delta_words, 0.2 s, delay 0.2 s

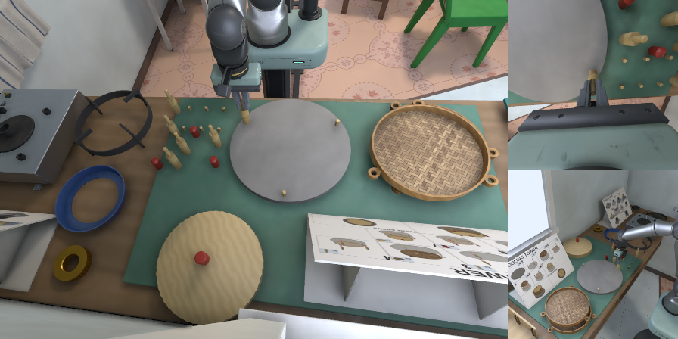R -94 564 488, 0 100 0, -99 0 11, 9. Camera 668, -10 88 46, 99 11 0

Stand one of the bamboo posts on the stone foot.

R right 0 tipaway 0 open 27
